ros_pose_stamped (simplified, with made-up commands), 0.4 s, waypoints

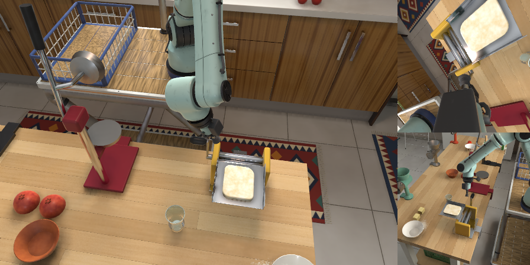R 432 -513 222, 40 8 -91, -32 -92 -23, 40. Camera 470 -1044 880, -11 64 -76, 99 16 -1
pose: {position: {x: 0.4317, y: -0.5135, z: 0.2219}, orientation: {x: -0.960, y: 0.182, z: -0.195, w: 0.081}}
gripper: {position: 0.0400}

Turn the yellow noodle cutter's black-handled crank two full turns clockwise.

pose: {position: {x: 0.3876, y: -0.4735, z: 0.2347}, orientation: {x: -0.897, y: 0.298, z: -0.300, w: 0.127}}
